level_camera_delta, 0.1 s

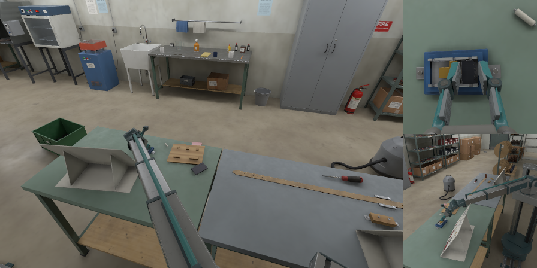R -357 825 1004, 7 81 58, 96 10 -26, 29. Base. Camera 1716, 0 58 81, 100 0 0

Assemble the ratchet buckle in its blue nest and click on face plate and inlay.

R501496501500500500509 B500500500
